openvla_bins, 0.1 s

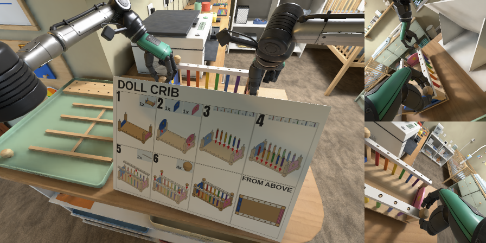R 208 -90 499, 4 71 70, 42 -65 63, 29, tips 12 25 123, 24 66 124, 6 71 125, -10 43 56, -22 42 51. L -67 -143 563, 5 69 72, -98 -12 18, 20, tips 15 -29 124, 24 -64 125, 6 -64 125, -10 -43 56, -22 -42 51. Base. Head 11 34. Camera 455, -4 -70 -71

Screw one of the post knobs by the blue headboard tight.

128 128 128 125 102 101 79 129 128 129 128 128 128 128 128 128 128 128 129 128 128 128 128 128 128 128 128 128 14 129 126 127 128 129 128 128 129 128 128 128 128 128 128 128 128 128 128 128 128
